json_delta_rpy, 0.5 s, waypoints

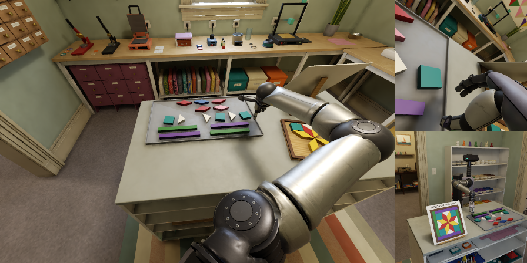R 243 -673 77, 0 0 -100, 18 -98 0, 45, tips 13 11 105, 20 68 105, 6 68 106, -8 34 55. Base. Head -50 47. Camera 100 -64 554, 44 -52 -73, -77 -64 0

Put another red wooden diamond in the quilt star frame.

{"arm": {"position": {"x": 207.1, "y": 56.0, "z": -3.4}, "rotation": {"roll": -0.1, "pitch": -0.1, "yaw": 16.3}, "thumb": {"thumb_x": 0.1, "thumb_y": -0.2, "thumb_z": 0.0}, "index": {"index_x": 0.3, "index_y": -0.5, "index_z": 0.0}, "middle": {"middle_x": 0.0, "middle_y": 0.2, "middle_z": 0.0}, "ring": {"ring_x": 0.0, "ring_y": 0.0, "ring_z": 0.1}}, "base": {"forward": 0.1, "left": 0.1, "turn_left": 0.0}}
